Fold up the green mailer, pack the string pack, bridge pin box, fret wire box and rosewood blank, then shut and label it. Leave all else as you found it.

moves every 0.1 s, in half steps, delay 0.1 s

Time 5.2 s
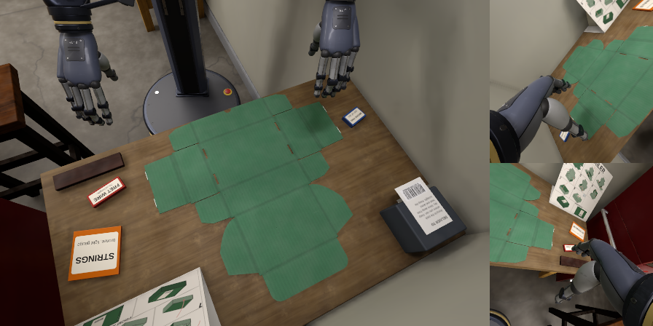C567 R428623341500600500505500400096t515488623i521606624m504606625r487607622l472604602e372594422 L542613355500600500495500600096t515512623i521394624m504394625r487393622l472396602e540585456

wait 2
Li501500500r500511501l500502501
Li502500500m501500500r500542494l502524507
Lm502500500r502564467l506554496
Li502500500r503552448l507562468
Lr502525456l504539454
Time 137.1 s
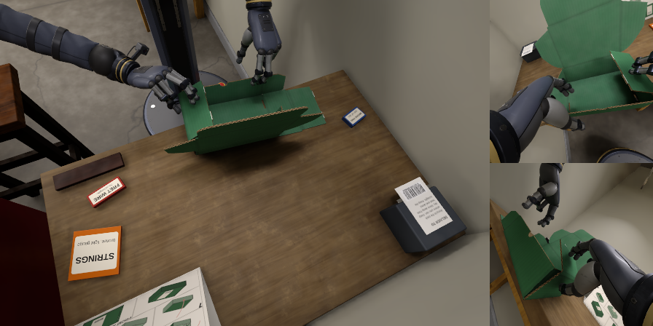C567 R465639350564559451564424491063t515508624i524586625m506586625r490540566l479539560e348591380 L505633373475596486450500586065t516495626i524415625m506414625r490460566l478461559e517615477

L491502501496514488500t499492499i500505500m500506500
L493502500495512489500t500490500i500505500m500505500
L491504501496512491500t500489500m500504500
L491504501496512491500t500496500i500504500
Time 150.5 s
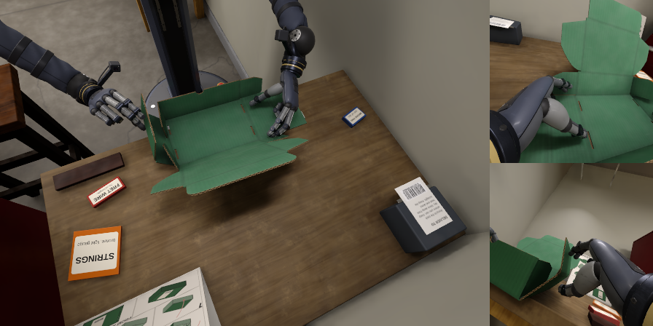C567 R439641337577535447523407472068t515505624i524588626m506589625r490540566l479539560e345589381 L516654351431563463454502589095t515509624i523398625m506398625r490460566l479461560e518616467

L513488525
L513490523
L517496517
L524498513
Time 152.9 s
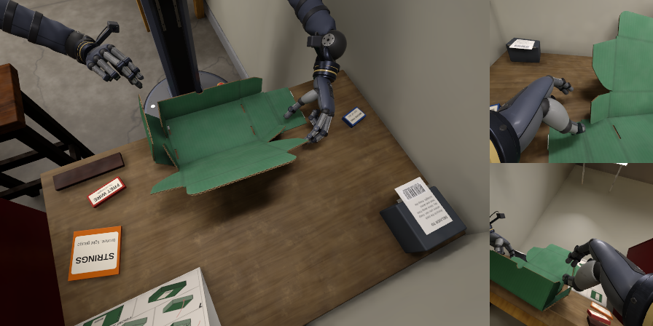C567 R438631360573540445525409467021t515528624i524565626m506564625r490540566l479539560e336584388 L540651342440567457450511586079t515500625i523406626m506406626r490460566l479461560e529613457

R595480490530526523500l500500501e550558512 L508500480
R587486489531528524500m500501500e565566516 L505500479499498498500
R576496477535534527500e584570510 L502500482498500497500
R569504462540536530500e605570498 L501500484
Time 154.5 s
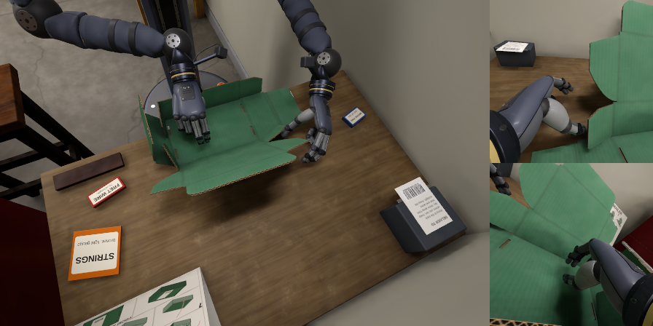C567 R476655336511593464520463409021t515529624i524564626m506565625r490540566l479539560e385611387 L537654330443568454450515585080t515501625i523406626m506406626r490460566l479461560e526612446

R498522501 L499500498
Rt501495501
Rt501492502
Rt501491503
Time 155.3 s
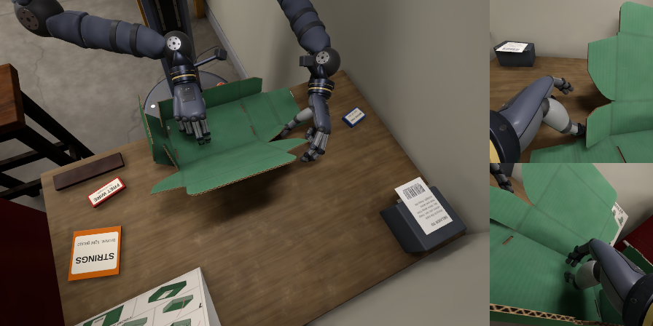C567 R476656337512593464519462409015t514534623i524564626m506565625r490540566l479539560e385611388 L537653330443568454450515585080t515501625i523406626m506406626r490460566l479461560e526612446

Rt502485503
Rt502485503
R498518497t503484503
Rt503484503
Rt503483503 L497500499504502502500
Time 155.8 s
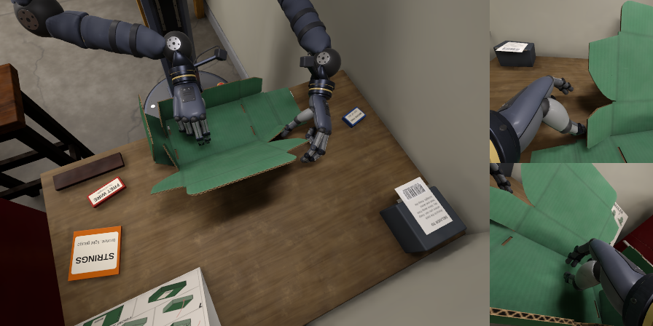C567 R476656337512593464519462409017t515533623i524564626m506565625r490540566l479539560e385611388 L537654330443568454450515585080t515501625i523406626m506406626r490460566l479461560e526612445

Rt503482503 L489498502512502504500
L485496506516504506500
Rt503482503 L481498508517504507500
Rt503481503 L480498506515506511500
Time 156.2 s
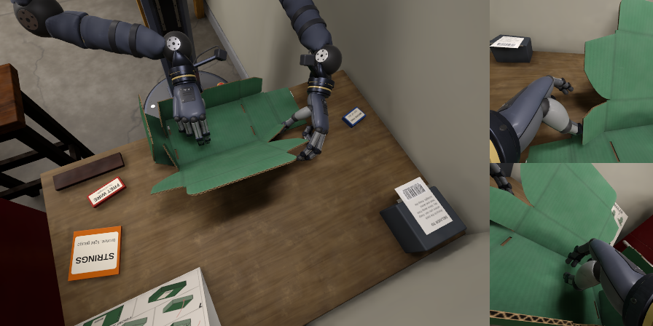C567 R476656337512593464519462409018t515532623i524564626m506565625r490540566l479539560e385611388 L534653331439569461451506587080t515501625i523406626m506406626r490460566l479461560e527612446

L477498506513510515500
Rt503480503 L476498504511510516500
L474500501511512516500
Rt503480503 L470500499511514516500
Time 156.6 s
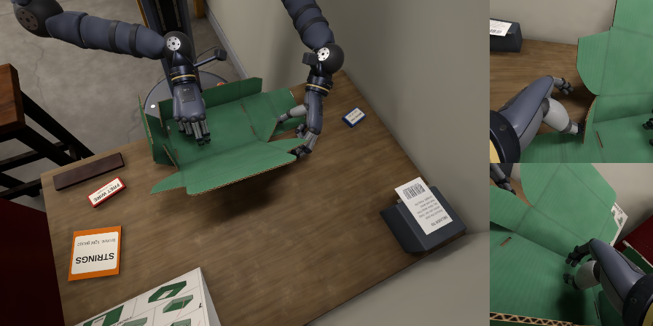C567 R476656336513592464519462409019t515531624i524564626m506565625r490540566l479539560e385611388 L529652333430566472457493590080t515501625i523406626m506406626r490460566l479461560e528611445

Rt503480503 L468500496512516511500
Rt503479503 L467500494512516506500
L470500492512512506500
L474502494513508505500
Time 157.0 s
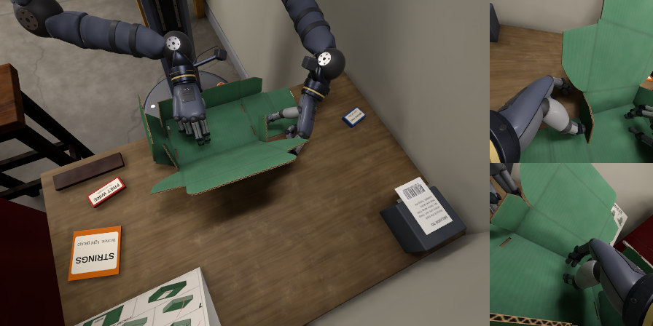C567 R476656336513592464519462409019t515531625i524564626m506565625r490540566l479539560e385611388 L521651334423562486468482593079t515501625i523406626m506406626r490460566l479461560e529609440

Rt503478502 L478500496513502505500
L478502500509498503500t501498500i500501500m500501500
L477502506500498500500t501490501i500505501m500505500r500500498l500500498
L475504517487496495500t501479500i500510500m500510499r500500497l501500497
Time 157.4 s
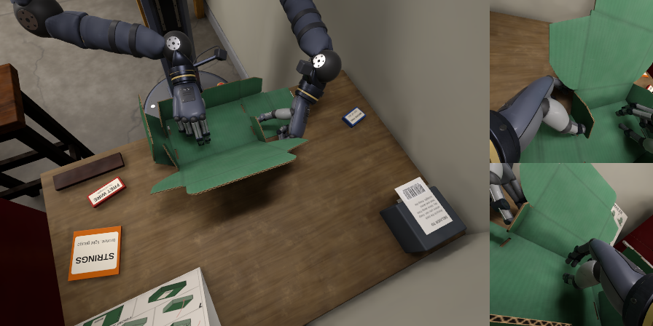C567 R476655336513592464519462409020t515530625i524564626m506565625r490540566l479539560e385611388 L516651334421560491470474592078t515499625i523407626m506406626r490460566l479461560e529608437

L476506529473492489500t501475499i500513500m500513499r500500497
L479506536466490487500t501484499i500508500m500508499
Rt503478501 L482506534465492488500t500503500i500498500m500498500r500500501l500500501
L488508525472494490500t500520501i500490500m500489501r500500502l500500502
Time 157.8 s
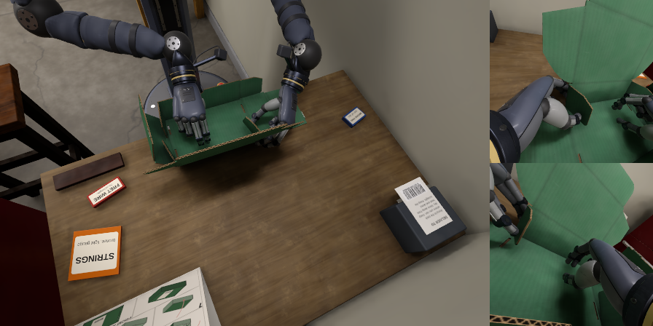C567 R476655336513592464519462409020t515530625i524564626m506565625r490540566l479539560e385611387 L511652340427563474464496593044t515477624i523417626m506418624r490460563l479461557e523614450

L493508517482498495500t500523500i500489500m500488501
L495508511486500497500t500520498i500492499r500500502
L497510507489500498500t500513498i501496499l500500501
L499512503492500498500t500505499i501498499
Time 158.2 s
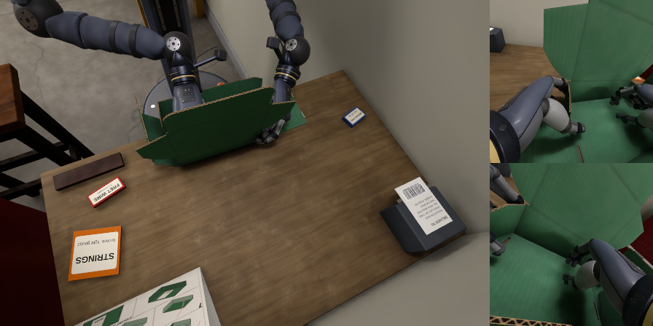C567 R476656336513592464519462409020t515529624i524564626m506565625r490540566l479539560e385611387 L509653343430562464462511592081t515501624i523404625m506406626r490460566l479461559e519616459

L501514502492500498500t500499500m500499500
L500514500489500498500e503500505
L500514500489500498500i500502501e508500504
L502516499489502498500m500499500e503500501
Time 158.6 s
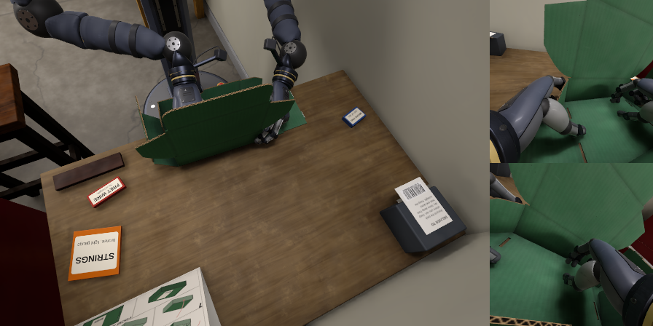C567 R476656336513592464519462409020t515529624i524564626m506565625r490540566l479539560e385611387 L509655344431560460463518591084t515502624i524401624m506405626r490460566l479461560e518616461

L500518500489502498500i499503501e497500499
L499518498i499503501e494502499
L496516498t493500501e493502500
Rt502479503 L496514498499498498500t490500501i500503501e491502501
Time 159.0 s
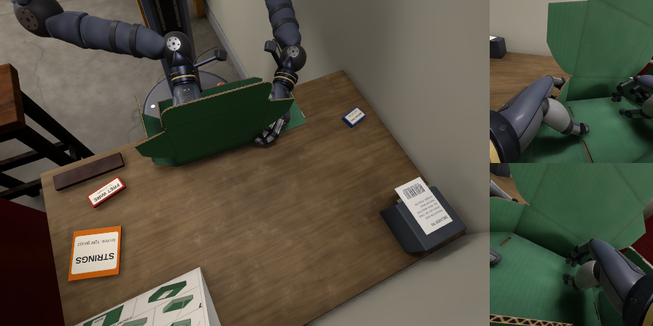C567 R476656336512592464519462410020t515530623i524564626m506565625r490540566l479539560e385611387 L510656344431558457464523590084t523502624i523403625m506404626r490460566l479461560e519616461

Lt488500501
Lt486500499
L493514500t491498500i500501500m500502500
L493516500t492488501i500506501m500507500r500499498l500500498
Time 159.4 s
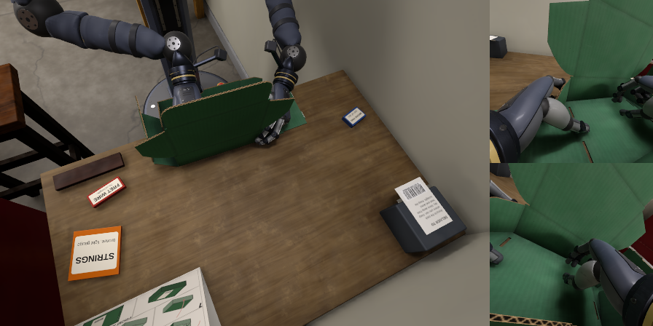C567 R476656336513592464519462410020t515530624i524564626m506565625r490540566l479539560e385611387 L510656344431558457463523590083t523502625i524404626m506404626r490460566l479461560e519616461

L493516500t494474500i499513501m500513499r500500497
L493516500t494465498i499518501m500516498l501500497
R498518501 L494514499t493472498i499514501m500510499r500500497l501499497
R498508501 Lt495483495i500519498m500516498r500500497
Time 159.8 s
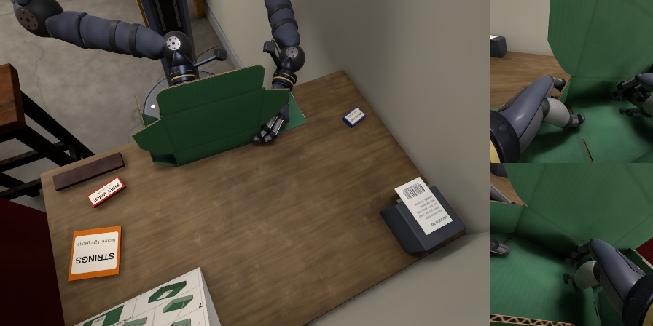C567 R476656336513592464519462410020t515530624i524564626m506565625r490540566l479539560e385611388 L510657344431558456463524590047t521475625i523412626m506415625r490460563l479461557e519616461

R497490502t503469500i500509500m500509500 Lt497496497m500516498r500500497l500500498
R496464505t503460496i500518499m500517500 L495510506500502500500t497503499i500513498m500512499r500500497l500500498
R496440508t502460492i500522499m500519500e488492486 Lt497526502i500494499m500491501r499499504l499501505
R494426512t498491498i500516500m500520500 Lt497538502i500482500m500478501l499501506
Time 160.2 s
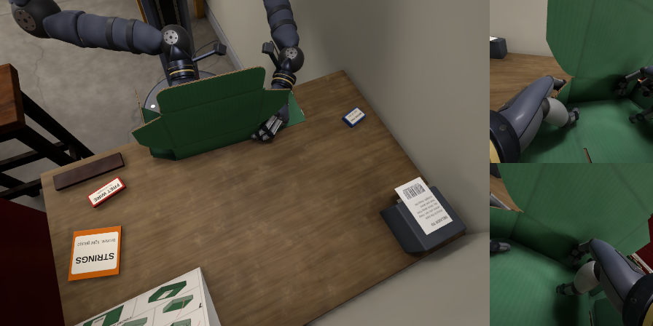C567 R475650337512593465520463409064t518497624i524576625m506575625r490540566l479539560e384611387 L510658344432558455463525589027t518467622i524423625m506426624r491460560l479461554e518616461

R495452511t499511501m500516499 Lt496543500i500479499m500475500l499500507
R498484504t499519504i500502500m500505500 Lt493541497i500488500m500489500r500500502l500500504
Rt500513502m500498500 Lt491534494i500499500m500499500l500500501
Rt498506501 L500500500500500500500t487527494l501500499
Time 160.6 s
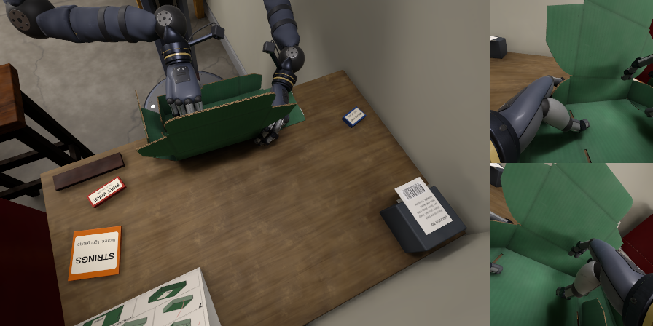C567 R475642339512593464520463409074t517501624i524588625m506592625r490540566l479539560e383610385 L510657344431557456463524589081t526499624i524403625m506403625r490459565l478461561e518616461

Rt498503500 L500500500t484520494m500502500
Lt483510496i500501500
L499508503t483503497m500501500
Lt481501497r500501501
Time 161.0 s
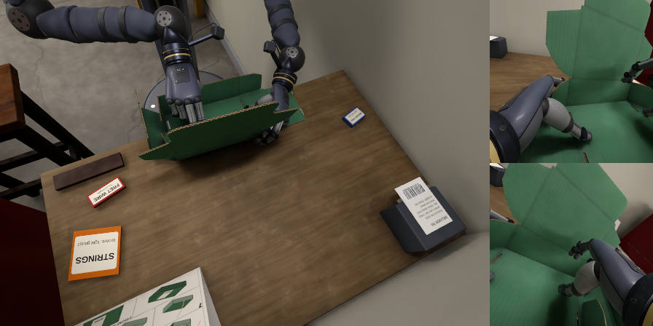C567 R474642339512593464520463409068t515506625i524588625m506588625r490540566l479539560e383610385 L510656343431557455462524589094t523515622i524406625m506406625r490459565l479461560e519616461

Lt480499498
Lt482497498
Lt482494499
R499494503 L502512503t482492499
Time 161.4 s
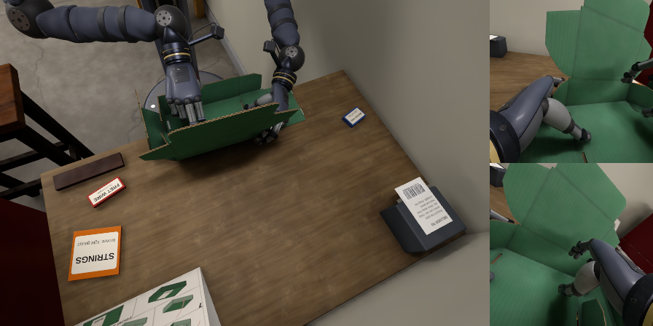C567 R474642339512593464519463409068t515506625i524588625m506588625r490540566l479539560e383610385 L509656343431557456462523589093t522515621i524406625m506407625r490460566l479461560e519616461

R495468518 L500518507498502494500t480492499i500501500
R487448534496498498500 L498524508497504492500t478491499
R474452547485492489500 L497522507t478492499
R463466555474484479500 Lt478493499
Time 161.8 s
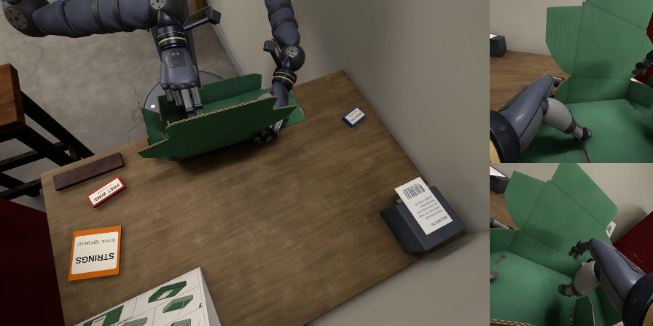C567 R472634344514591462520459411068t515506625i524588625m506588625r490540566l479539560e381610386 L509657345430557457463523590089t524510621i524406625m506407625r490460566l479461560e519616462

R452478560462478470500 L498520501t478494499
R443484559456474465500t500495500i500505500m500505500 Lt479494499
R440494546456472465500t500494500i500506500e392450516 Lt479494500i500502501
R434502528460474467500m500505500e410444499 Lt480494500
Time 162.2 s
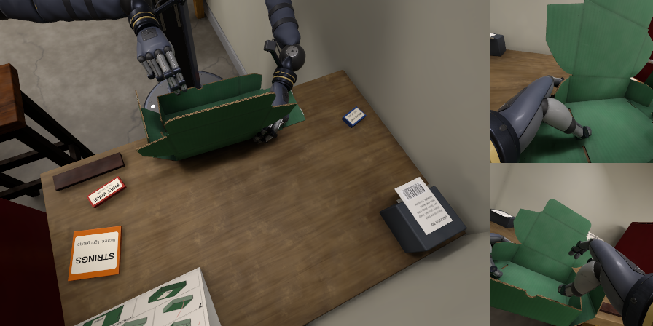C567 R462627357540571443521432430072t515503625i524591625m506591625r490540566l479539560e360606393 L509657345430558458464522590087t525508622i524406625m506407625r490460566l479461560e519616462

R418516508464476469500e421440491 Lt480494500l500500499
R401528498465476471500e434440489 Lt482494500
R388536492467478474500e453450489 Lt482493500
R392542492471480476500i500499500m500499500e473468492 Lt481493500i501502500
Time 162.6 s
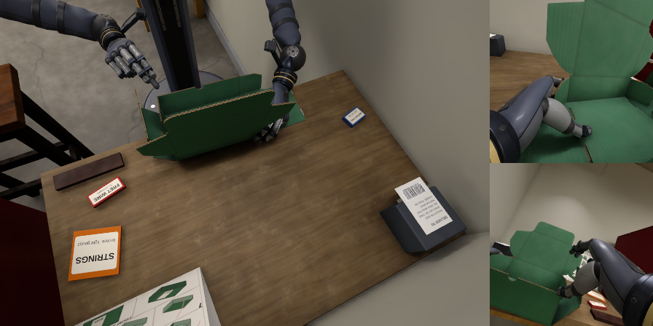C567 R444630359564542436513412455079t515500625i524594625m506594625r490540566l479539560e342593392 L509657345430558458464523591086t527507622i523407626m506407625r490460566l479461559e519616462

R421542491480486482500t500505500i500496500m500497500l500500499e493492497 Lt481493500
R455540487489492491500t500499500i500499500m500499500 Lt480492500
R491540470t500507500i500496500m500496500r500500499
R516538450t500502500i500498500r500500501 Lt479492500i500501500
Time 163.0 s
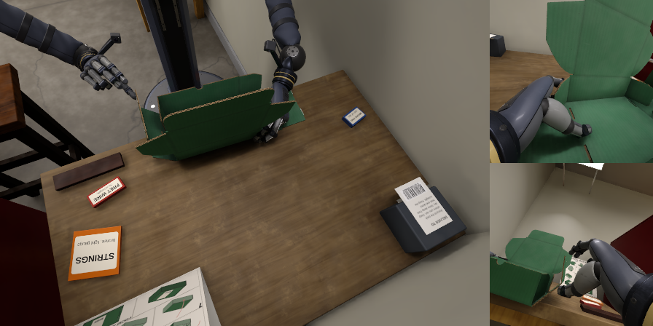C567 R429637357574526438507405468076t515501625i524592625m506592625r490540566l478539559e339590391 L509657345430558458464523591083t527505623i524407626m506407625r490460566l479461559e519616462

R527526440t500507500i500495500m500496500r500501500 Lt479492500l500499500
R528516442502500503500t500499500i500499500m500499500r500500501 Lt479492500
R526508446t500499500 Lt479492500
R525504451504500502500 Lt478492500
